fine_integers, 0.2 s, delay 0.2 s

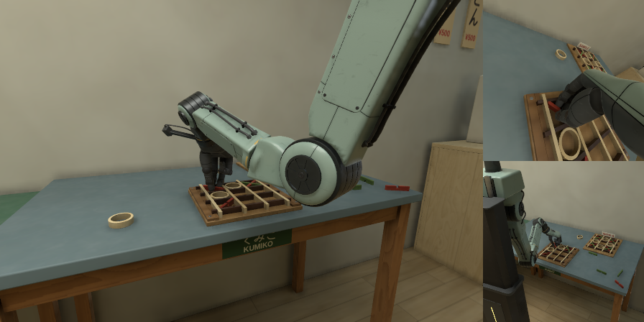R 619 26 39, 1 1 -100, 61 -79 0, 6, tips 20 43 149, 31 68 150, 9 67 150, -13 50 71. Base. Camera -47 322 278, 84 -50 -22, -51 -86 0
61920,2571,3889,-29695,-10101,-178,559,1999,4293,14929,3109,6785,15045,869,6739,15045,-1318,5043,7142,0,0,0

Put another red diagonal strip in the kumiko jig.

61928,2576,4090,-29691,-10099,-176,1287,1995,3861,14911,3108,7243,15042,868,7246,15042,-1318,4997,7243,-3,0,-4
